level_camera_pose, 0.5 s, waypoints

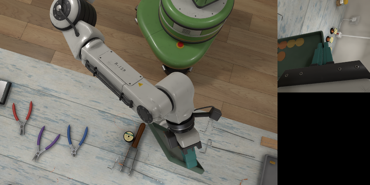R 137 763 14, 26 67 -69, 26 -74 -62, 5. Camera 1007, 0 96 26, 100 0 0
R534691254526567431526426438005

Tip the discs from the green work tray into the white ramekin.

R537692251518573434531432433000
